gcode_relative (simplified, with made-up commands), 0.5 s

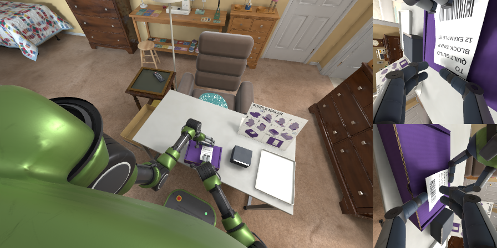R 399 40 828, 75 14 -64, 63 12 76, 21, tips 0 -22 145, 12 17 147, -12 17 147. L 514 52 819, 15 -75 -64, -12 63 -77, 21, tips 0 18 144, 12 -21 147, -12 -21 147. Base. Camera 93 31 1690, 49 24 -84, 44 -90 0

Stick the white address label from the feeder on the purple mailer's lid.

T1 G91 G1 X-8.8 Y-1.1 Z8.8 A-0.2 B2.2 C-0.2 S20.6
T1 M100 (thumb) 0.0 1.7 -0.5
T2 G91 G1 X-0.7 Y-0.3 Z0.7 A0.0 B0.0 C0.0 S55.8
T2 M100 (thumb) 0.0 4.1 -0.9
